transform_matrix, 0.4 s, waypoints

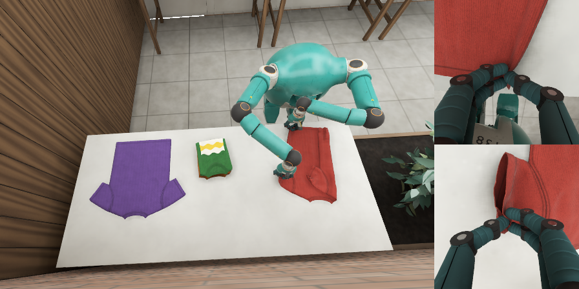R 575 -192 851, 1 2 -100, 13 99 3, 0, tips 0 -5 143, 12 7 145, -12 8 145. L 283 -77 828, 0 1 -100, -1 -100 -1, 0, tips 0 5 143, 12 -6 145, -12 -6 145. Base. Camera 904 -509 1963, -43 -1 -90, 6 100 -4
right matrix: -0.991 0.135 0.014 0.575 0.135 0.991 0.025 -0.192 -0.010 0.026 -1.000 0.851; gripper: 0.000; thumb: 0.000 -0.005 0.143; index: 0.012 0.007 0.145; middle: -0.012 0.008 0.145
left matrix: 1.000 -0.012 0.001 0.283 -0.012 -1.000 0.009 -0.077 0.001 -0.009 -1.000 0.828; gripper: 0.000; thumb: 0.000 0.005 0.143; index: 0.012 -0.006 0.145; middle: -0.012 -0.006 0.145
base: 0.000 0.000 0.000

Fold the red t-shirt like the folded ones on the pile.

right matrix: -0.991 0.135 0.009 0.577 0.135 0.991 0.003 -0.169 -0.009 0.004 -1.000 0.880; thumb: 0.000 0.002 0.140; index: 0.012 0.001 0.142; middle: -0.012 0.002 0.142
left matrix: 1.000 -0.013 0.002 0.285 -0.013 -1.000 -0.016 -0.069 0.002 0.015 -1.000 0.838; thumb: 0.000 -0.003 0.140; index: 0.012 -0.001 0.143; middle: -0.012 0.001 0.142
